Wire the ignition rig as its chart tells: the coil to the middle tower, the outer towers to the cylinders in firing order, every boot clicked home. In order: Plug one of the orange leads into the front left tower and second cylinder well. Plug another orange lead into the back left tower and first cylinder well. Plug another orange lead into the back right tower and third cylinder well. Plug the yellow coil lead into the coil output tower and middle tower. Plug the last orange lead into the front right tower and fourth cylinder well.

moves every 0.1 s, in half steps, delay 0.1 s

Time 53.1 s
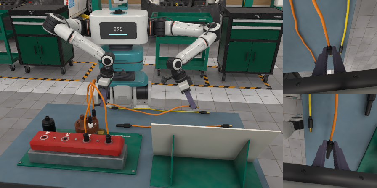C527 R445674552486599501486499401019e394567558 L565672546541591500498500600015e591586590

R471464479497508469500 L435462514496482533500
R472468480495508468500 L434466511496482533500
R474470479494506467500 L433468513496482533500
R473472476494506469500 L432468512495482532500
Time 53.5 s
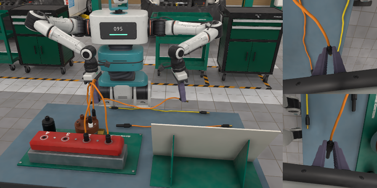C527 R439666548511599498481500402019e370565567 L551664549517599502484501599015e595584596

R473474476494508469500 L428470509494482533500
R474474474494508469500 L427472505492482532500
R476474473494506469500 L425472504491482531500e508494519
R475474470493508471500 L419472502491482531500
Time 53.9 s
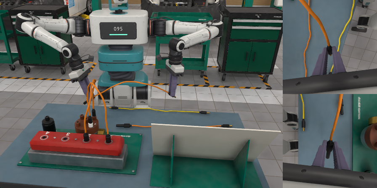C527 R433660542534594492476500403019e350570580 L535657551493600497471501596015e597584601

R476474466491508470500 L414472498491480531500
R477476461491508470500 L410472494489480530500
R478478457491508470500 L405472488486480530500
R479478452491510472500 L400474481486480527500
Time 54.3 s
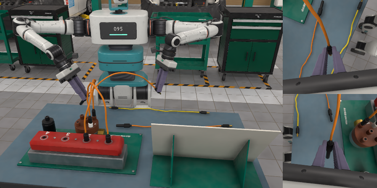C527 R428654534553583483470500405019e339578593 L516651550472595486456500590015e597583601

R481476447490510474500 L395474477486480524500e481492457
R485478445490508477500 L393476473486480524500e470490445
R487482443492508478500 L393478468485480522500e457492432
R489484440492508481500e502514494 L396480463488480518500e446494423
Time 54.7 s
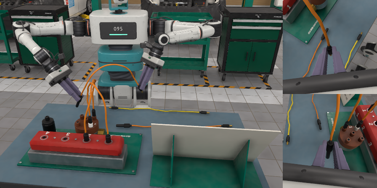C527 R424649523567570474464500407019e335584598 L493646545459587472443500582015e592582592

R490484438491510482500e504510488 L399482457487482516500e437496421
R493484438493510484500 L401484454487482516500
R495486437493508484500 L402486452486482514500
R494486434493508487500 L406488445487480513500
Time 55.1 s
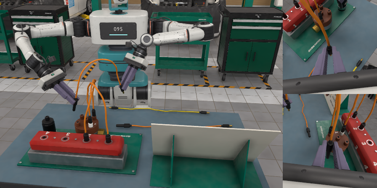C527 R422646509573559466458501409019e337587596 L471642536454579458432499574015e578581575

R495488432493510487500 L407490440488480511500e411514439
R496488428493510487500 L412494434487480510500e409514447
R497488423492510488500 L416496429485480509500e407518456
R498490419492510488500 L423500423485480509500
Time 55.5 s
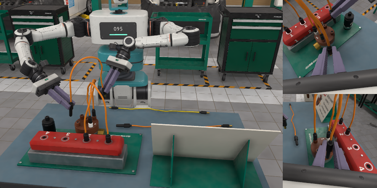C527 R421644496576551460453501412019e340592590 L453640525455572447424499564015e558584561

R498490416492510488500 L431502416485480509500
R499492415492512488500 L438508411487480507500
R501494416493512489500 L445512409487480507500e418528488
R501500422493510492500 L457518414488480506500e428530494
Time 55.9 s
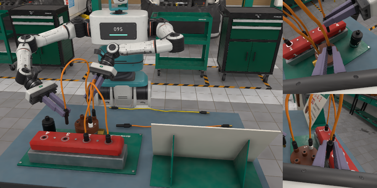C527 R421641475577540451446500416019e348598581 L435641505460563433414499551015e539590555

R502506430493508492500 L470526422489484504500e440530498
R504518447495506493500 L480532438492488504500e453530501
R506522464497506497500 L489532453493492502500e468524502
R505514481 L496522473e483514502
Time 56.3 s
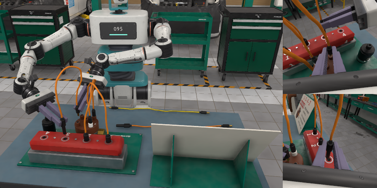C527 R421644462577534446442501418019e359604572 L428647491465557426409499542015e525596554

R501504493 Le494508501
R500500500 L503502500
hold
hold
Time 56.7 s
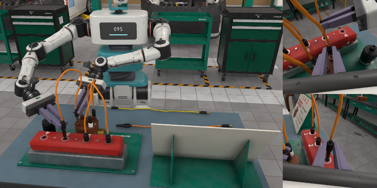C527 R422645460576534445441500419019e361606570 L427649488466556424409499541015e523598555

hold
R500508500 L501510498
R499516502 L500520497
R499526502 L498524499
R500532500 L500522500
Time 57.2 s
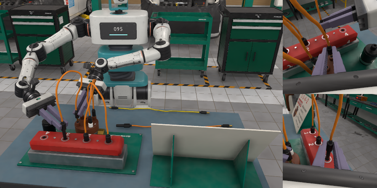C527 R422646460576534445441500419019e362607570 L428650488466556424409500541015e523600555

R502542501 L502526501501500498500
R500554500 L501536498
R500562500505500504500 L501542498505498497500
R501568498507500508500 L501548498509500495500
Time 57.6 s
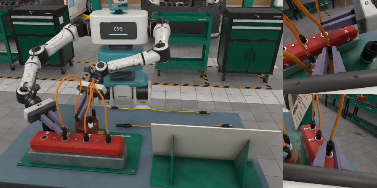C527 R422654461576533444441500419019e365611570 L427655488466555424409500541015e522602555

R500566500 L501550498511500496500
R500542500 L503538500
R500518500505498504500 L503518500507500498500
R500500500503498500500 L501498498503500500500e503486497
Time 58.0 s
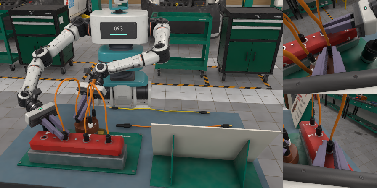C527 R422658460576533444441500419019e368614569 L427656488466556424409500541015e521604556

R500494500 L501494498
R500494500500500500500
hold
hold
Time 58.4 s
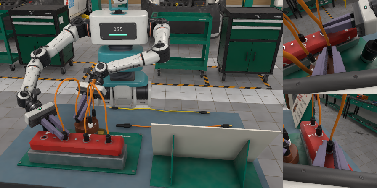C527 R422658460576534445441501419019e367613570 L427656488466557425409500541015e522602555

R500494500500500500510 L503494500497498500510
R500494500500500500506 L503494500497498500506
L503494500498500499500
hold
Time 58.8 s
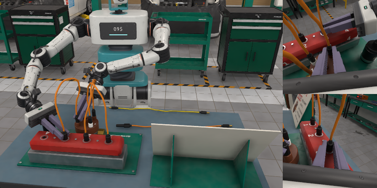C527 R422658460576534445442501419019e367613570 L427656488466557425409500540015e522602555

L502496501
hold
R496504505 L499502504
R482496519502500501500 L506494528
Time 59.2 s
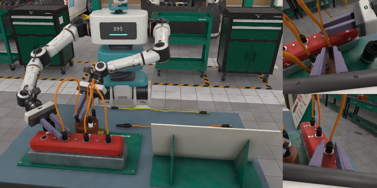C527 R422657460577533445441500419029e367613569 L428655488467556424409500541021e522601555

R468490536502500504500e445476527 L514486553504502498505
R468488556505496509500e432464540 L514480575511508496500
R475492572510494513500e431458544 L514480588516512493500
R489498584513492518500 L520484593522518489500
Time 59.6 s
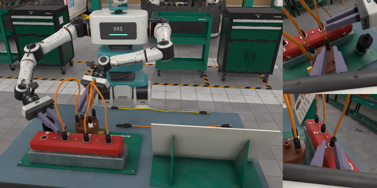C527 R416655470575539447442500418025e356608575 L430652501465561429410500544025e527599555

R504504588515490523500 L528490592525520484500
R515506587517488524500 L546496580527522483500e552456503
R522508582517488524500 L564500570527524483500
R525510577514490524500 L583504559525524482500
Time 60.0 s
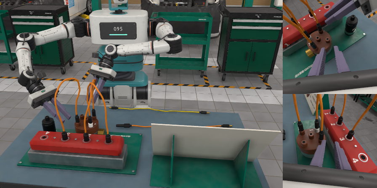C527 R417656488571556457448500415025e345596584 L438650519463575446418500557026e536591555

R526510573514490524500 L595508551522522482500
R526508567514490521500 L603510542521520484500
R525508561512492520500 L606510534521520484500
R526508560512492520500e512448492 L609512531519520482500
